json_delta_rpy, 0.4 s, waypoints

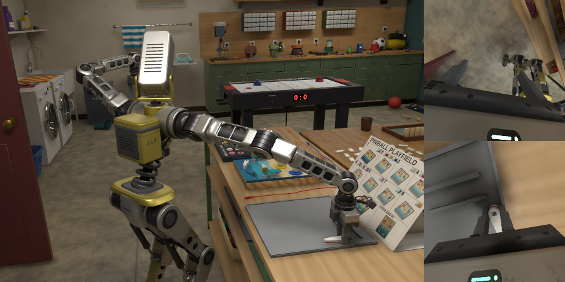R 170 -765 26, 0 -1 -100, -67 -74 0, 23. L 294 448 359, 0 0 -100, 0 -100 0, 110. Base. Camera -912 -1145 748, 71 63 -32, 65 -76 -3

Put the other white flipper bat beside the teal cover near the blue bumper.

{"right": {"position": {"x": 1.0, "y": 3.0, "z": 12.0}, "rotation": {"roll": 0.3, "pitch": -0.1, "yaw": 0.3}, "grip": 0.15}}
